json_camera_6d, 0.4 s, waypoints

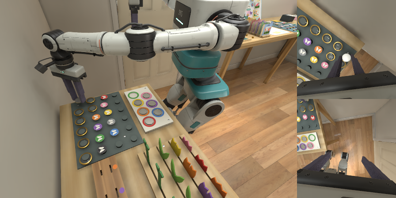R -76 -367 793, -2 75 66, -14 -66 74, 128. L -319 -3 657, -2 75 66, -94 -24 24, 36. Base. Camera 1285, 2 -75 -67
{"right": {"position": [-0.076, -0.367, 0.793], "rotation": [-0.989, 0.079, -0.121, -0.143, -0.659, 0.739], "gripper": 0.128}, "left": {"position": [-0.319, -0.003, 0.657], "rotation": [-0.338, 0.616, -0.712, -0.941, -0.241, 0.239], "gripper": 0.036}, "base": [0.000, 0.000, 0.000]}

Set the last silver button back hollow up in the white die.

{"right": {"position": [-0.076, -0.367, 0.793], "rotation": [-0.990, 0.079, -0.121, -0.143, -0.659, 0.738], "gripper": 0.128}, "left": {"position": [-0.172, -0.034, 0.679], "rotation": [-0.338, 0.619, -0.709, -0.941, -0.240, 0.239], "gripper": 0.031}, "base": [0.000, 0.000, 0.000]}
